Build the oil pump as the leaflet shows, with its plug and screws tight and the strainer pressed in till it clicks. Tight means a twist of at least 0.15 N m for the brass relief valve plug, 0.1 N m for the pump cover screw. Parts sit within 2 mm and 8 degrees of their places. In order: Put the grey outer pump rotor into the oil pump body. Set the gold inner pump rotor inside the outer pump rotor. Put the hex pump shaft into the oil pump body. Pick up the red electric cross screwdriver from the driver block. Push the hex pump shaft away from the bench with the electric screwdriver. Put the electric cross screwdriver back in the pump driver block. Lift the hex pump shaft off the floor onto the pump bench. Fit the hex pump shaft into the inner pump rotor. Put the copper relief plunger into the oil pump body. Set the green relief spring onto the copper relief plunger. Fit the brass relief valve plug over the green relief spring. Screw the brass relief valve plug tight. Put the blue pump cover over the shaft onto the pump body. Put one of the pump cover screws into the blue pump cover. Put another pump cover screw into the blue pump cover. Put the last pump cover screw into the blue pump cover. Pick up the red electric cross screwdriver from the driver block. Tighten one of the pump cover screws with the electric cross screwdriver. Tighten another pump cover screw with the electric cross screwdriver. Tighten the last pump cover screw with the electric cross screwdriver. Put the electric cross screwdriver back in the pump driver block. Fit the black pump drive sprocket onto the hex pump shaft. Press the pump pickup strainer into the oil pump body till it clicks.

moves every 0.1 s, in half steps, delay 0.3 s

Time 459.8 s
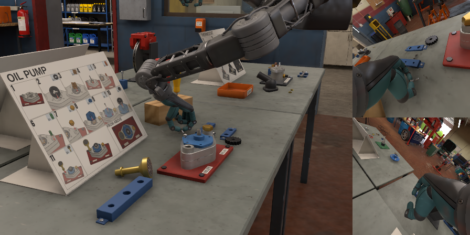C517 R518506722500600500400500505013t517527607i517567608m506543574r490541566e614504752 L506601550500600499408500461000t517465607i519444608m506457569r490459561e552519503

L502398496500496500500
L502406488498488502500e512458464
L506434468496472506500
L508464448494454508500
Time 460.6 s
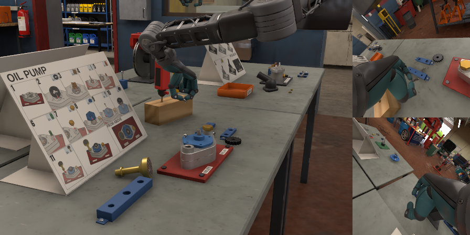C517 R518506722500600500400500505013t517527607i517567608m506543574r490541566e614504752 L507573542496600495420494441000t517465607i519444608m506457568r490459561e559507489

L510500428490434510500
L508500428492436510500
L510500430496438514500
L510500432500442520500
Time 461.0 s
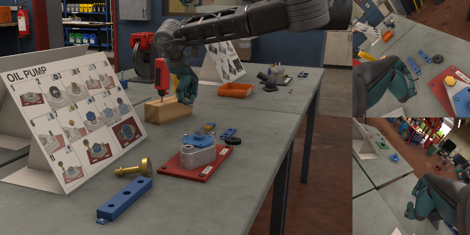C517 R518506722500600500400500505013t517527607i517567608m506543574r490541566e614504752 L509573527492598484456483412000t519465607i519444608m506457568r490459561e574500478

L512500434502444526500
L512500436504448532500
L512500438504450538500
L512502442502454540500
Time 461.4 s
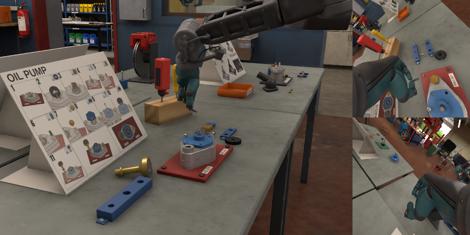C517 R518506722500600500400500505013t517527607i517567608m506543574r490541566e614504752 L510573513490597479498478402000t519465607i519444608m506457568r490459561e588492471

L510502452500462536500
L506502464498470530500
L504500468496472526500
L504500472494476522500
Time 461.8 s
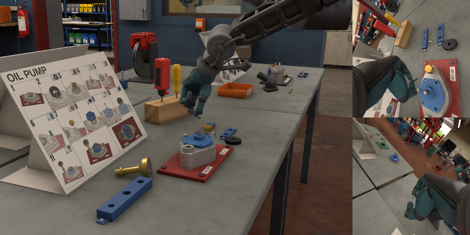C517 R518506722500600500400500505013t517527607i517567608m506543574r490541566e614504752 L512573501474593474536484408000t519465607i519444608m506457568r490459561e603479468

L506500478496482518500
L504502482496484514500
L504500484496484514500t499498499i500503499
L502500482494484514500
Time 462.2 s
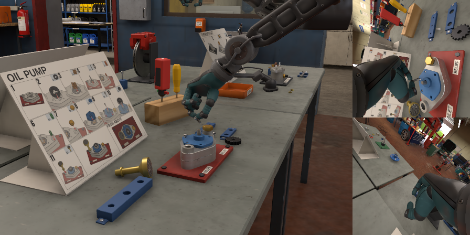C517 R518506722500600500400500505013t517527607i517567608m506543574r490541566e614504752 L513573494464587465554489417000t519465607i519444608m506457568r490459561e608472468

L502500482494486514500
L502502482494486512500e526520500
L504504478492480516500e526526500
Re500502500 L506506470490474520500e528532502
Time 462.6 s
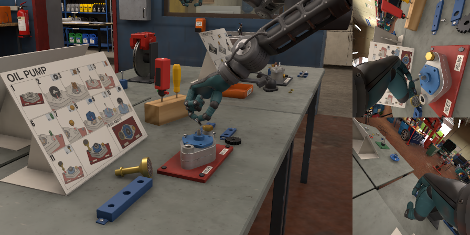C517 R518506722500600500400500505013t517527607i517567608m506543574r490541566e614504752 L514573490460582459564492423000t518465607i519444609m506457568r490459561e614475468

L504504470488472524500
L502512474488476520500
L500520480488480514500e486518498
L502528486492488508500e470504496
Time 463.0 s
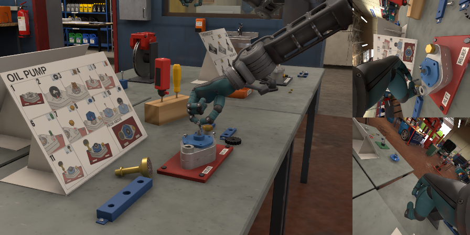C517 R518506722500600500400500505013t517527607i517567608m506543574r490541566e614504752 L514574485458574448575496434000t518465607i519444609m506457568r490459561e620481469

L502528496e470498496
L502524498e476500498
L500518500e482500498
L498510500e486498498
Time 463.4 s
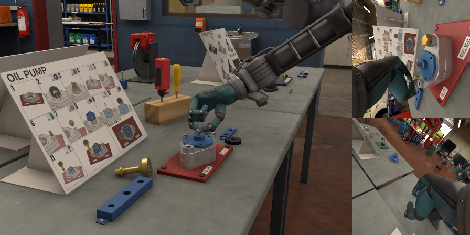C517 R518506722500600500400500505013t517527607i517567608m506543574r490541566e613504752 L515578481458567439582500443000t518465607i519444609m506457568r490459561e618485468

L498506500e490494498
hold
hold
hold
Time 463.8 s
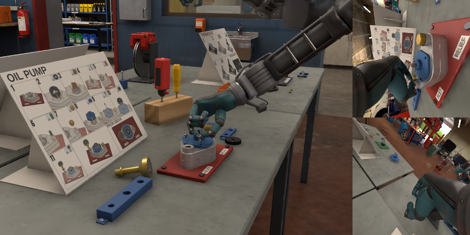C517 R518506722500600500400500505013t517527607i517567608m506543574r490541566e613504752 L514581481458567439582500443000t518465607i519444609m506457568r490459561e614485468

hold
L500504500
L500508500
L500510500e486498498
L500508500e486494498
hold
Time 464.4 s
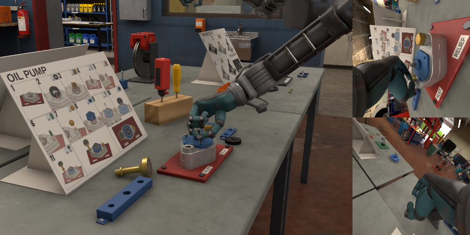C517 R518506722500600500400500505013t517527607i517567608m506543574r490541566e613504752 L515581481458567439582500443000t518465607i519444609m506457568r490459561e613484468

hold
hold
L502502504494500506500
L504502506486500510500
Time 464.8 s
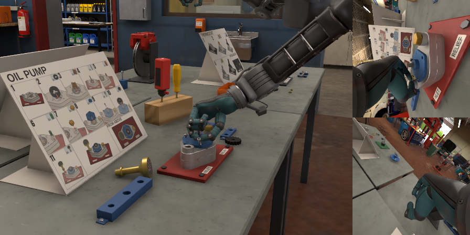C517 R518506722500600500400500505013t517527607i517567608m506543574r490541566e613504752 L515583481458567439582500443000t518465607i519444609m506457568r490459561e611484468

L506502508482500512500
L504502506482500512500
L504504506484500512500
L504504506484500510500
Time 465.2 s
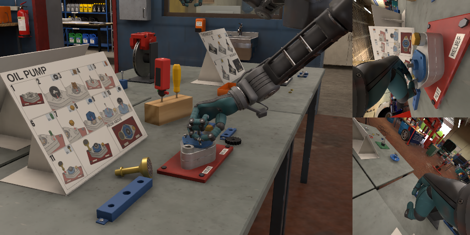C517 R518506722500600500400500505013t517527607i517567608m506543574r490541566e613504752 L515583481456563436582500443000t518465607i519445609m506457568r490459561e610484468

L504506506484500510500
L504508506486500508500
L502506504492500506500
hold
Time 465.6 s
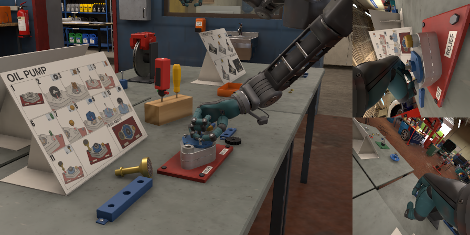C517 R518506722500600500400500505013t517527607i517567608m506543574r490541566e613504752 L516583482451551429582500443000t518465607i519444609m506457568r490459561e605486468

hold
hold
Lt500498499
Lt500499500i500501500
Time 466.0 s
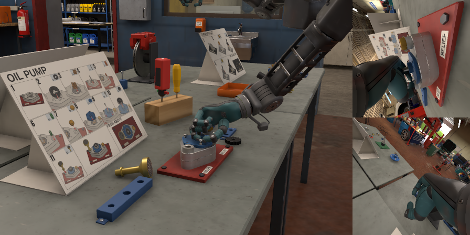C517 R518506722500600500400500505013t517527607i517567608m506543574r490541566e613504752 L516584483449545426582500443000t518465607i519444609m506457568r490459561e601488468

Lt500501500i500499500
Lt500504501i500497500
Lt500505500i499495499
Lt500502500i499494500m500500502r500501502
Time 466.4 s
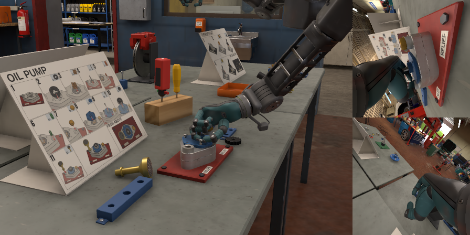C517 R518506722500600500400500505013t517527607i517567608m506543574r490541566e613504752 L516584483449545426582500443000t518465607i519444609m506457568r490459561e601488468

Lt500500499r500501504
Li500499500m500499503r500501504
Lm500500502r500500503
Lm500500502
